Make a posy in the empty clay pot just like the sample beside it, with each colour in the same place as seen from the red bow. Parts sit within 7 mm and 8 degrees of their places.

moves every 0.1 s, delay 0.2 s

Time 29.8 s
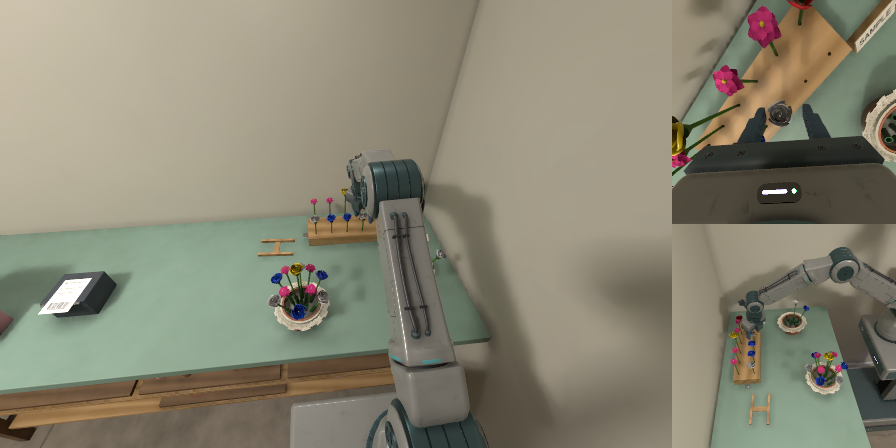C542 R528661437513598516578500437052e527565348

hold
R500500500
hold
hold
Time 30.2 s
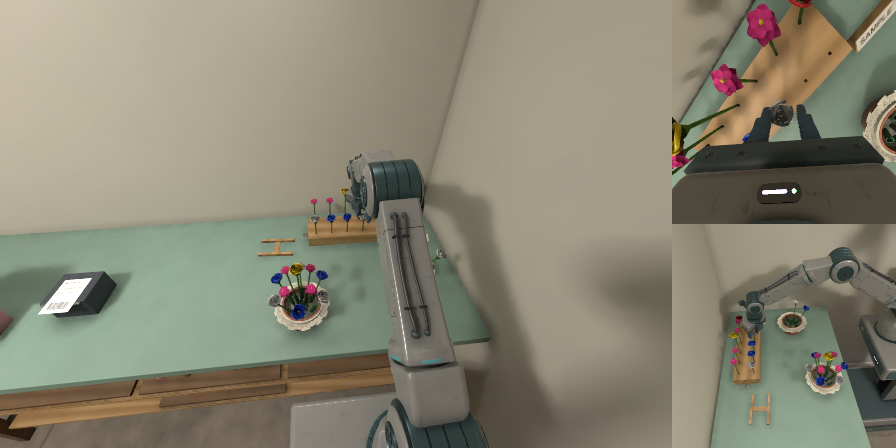C542 R528661437513598516578500438036e527565348

hold
R500483500500500500494
R501466498501501500500
R504459486503502498500
R508469471504503497500
R513481458506505495500
R516489451507506494500
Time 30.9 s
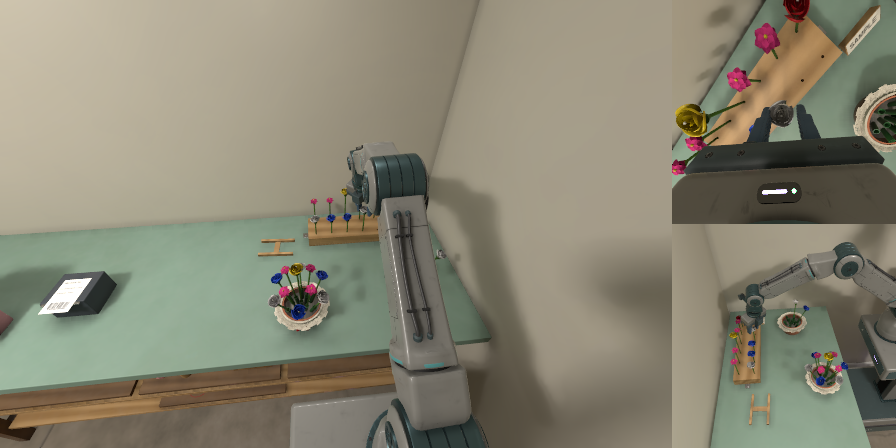C542 R529651435514597517577500437035e527559344

R517494447508506493500
R516494447508506493500
R516495447508507493500
R516495447508507493500
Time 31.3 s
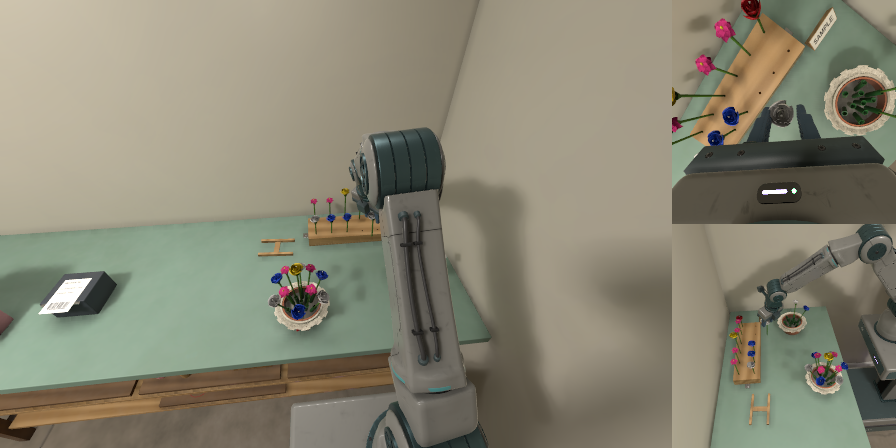C542 R535645417523594526573501431035e523543327

R517495447508507494500
R517494446507507494500
R517494446507507493500
R515496450507506493500
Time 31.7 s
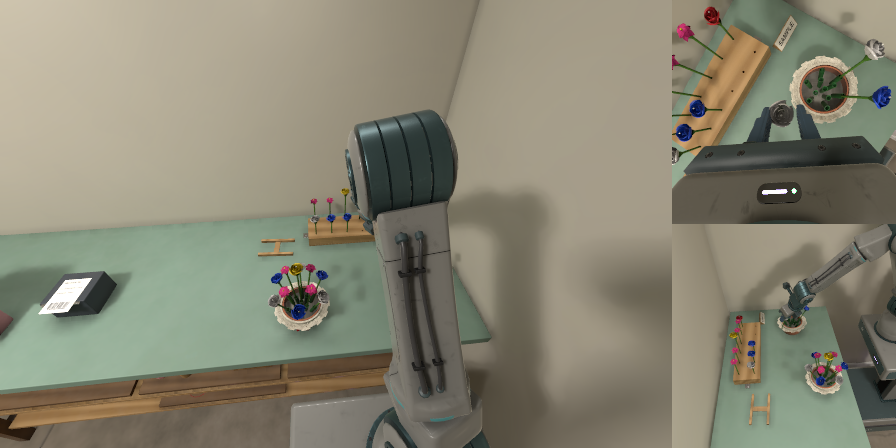C542 R541643396533588534567504425035e518533309

R511503462506505495500e489495476
R508510477504503497500e486502491
R504510491
hold
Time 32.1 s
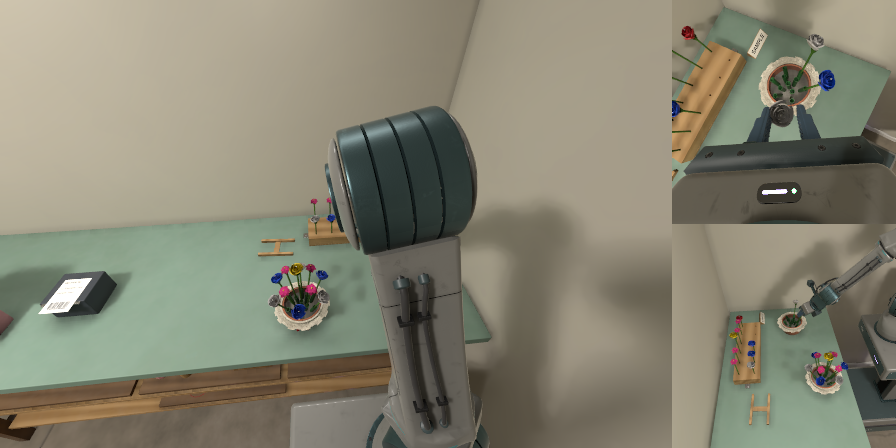C542 R547641377543581540561507421035e514528295

R500500500
hold
hold
hold
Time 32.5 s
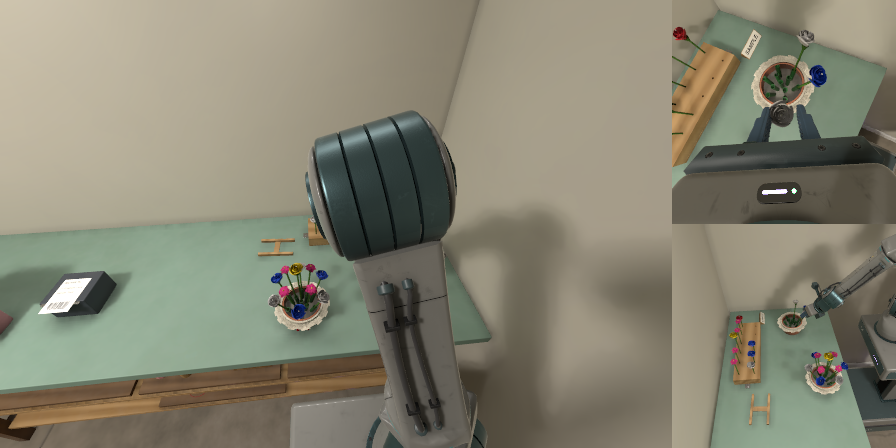C542 R548643374544580540560507420035e511529295

R503505503
R505511506501500499500
R507516507
R506517506
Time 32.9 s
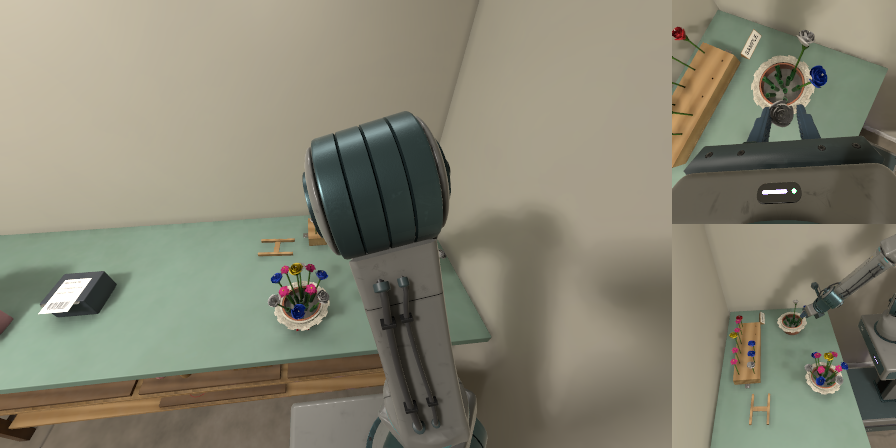C542 R549645375544580540560507420035e510529295

R506517505
R506517506
R504511504
hold
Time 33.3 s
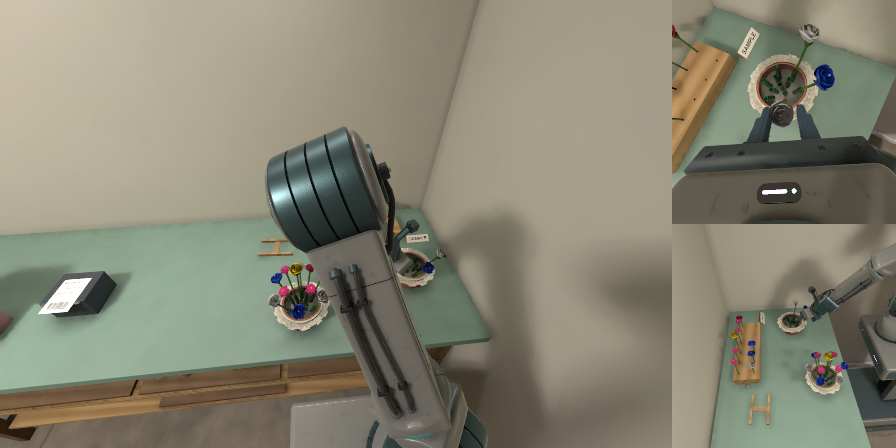C542 R551652377545579541560507420035e501536303

hold
hold
R502504501499500501517
hold
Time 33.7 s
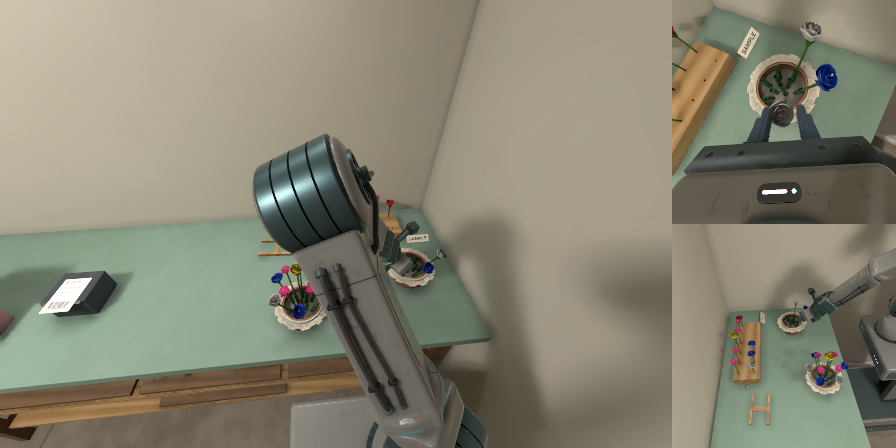C542 R552652378545579541560507420035e497538305

hold
hold
hold
R499500500
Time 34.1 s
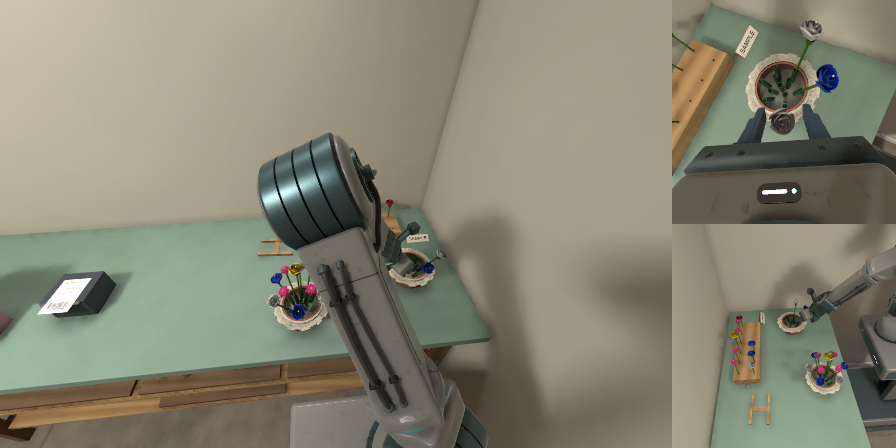C542 R552653378545580541560507420052e498538306

hold
hold
hold
R501482500
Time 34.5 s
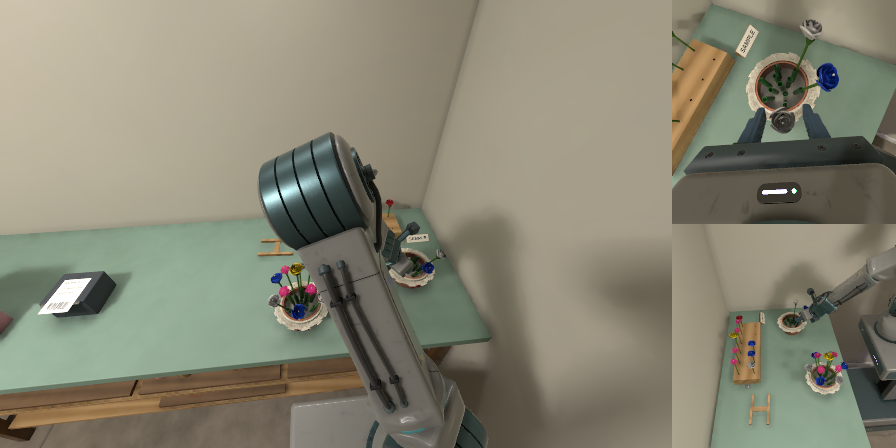C542 R552653378545580541560507420052e498538306

R500465501
R494458511499498501500
R486466523497497502500
R475482538495495503500
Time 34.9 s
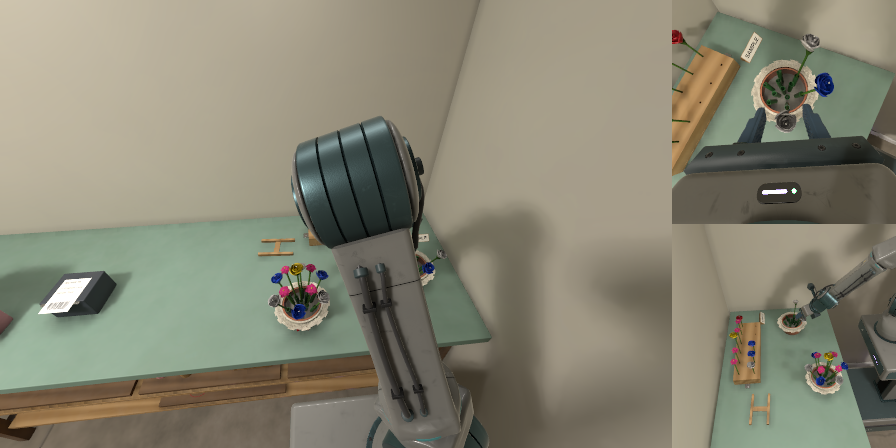C542 R552645378544580541560507420052e507532301

R471496544494495504500
R469506548494494504500
R468509549494494504500
R468509548494494504500
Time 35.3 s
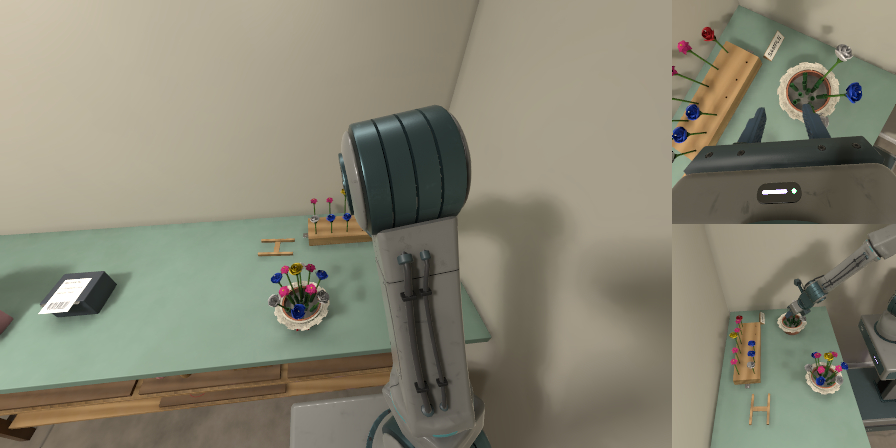C542 R542639393538584538565504424052e517530303

R468509548494494504500
R468509548494493504500
R469508548495493504500
R469508548495494504500
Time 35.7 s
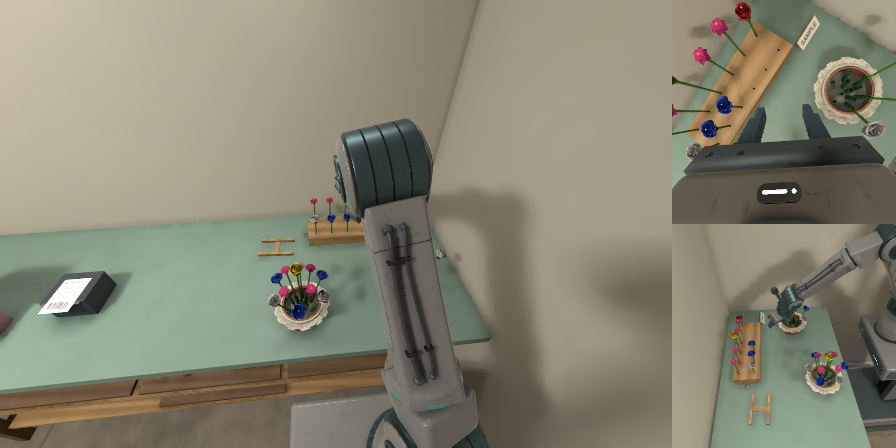C542 R529643412531589533571501429052e515539318

R470509546495494504500
R476512536496495503500
R485513525497497502500
R493508512
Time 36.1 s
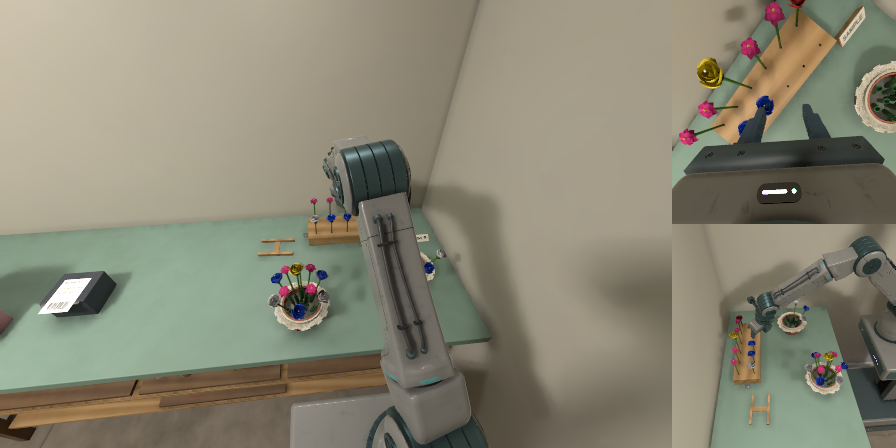C542 R517647431524593528576500436052e515551334

R497503504500499501500
hold
hold
hold
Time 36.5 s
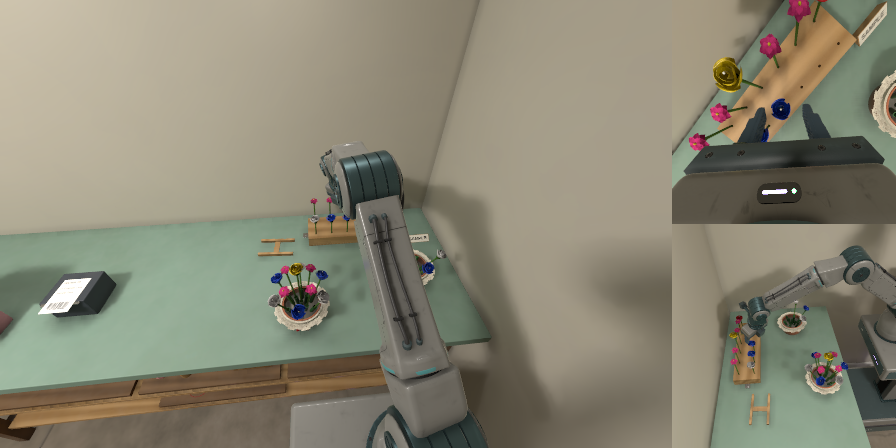C542 R514650435522594526578500437052e515558340

hold
R501500500
hold
R501500500
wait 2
R499512501
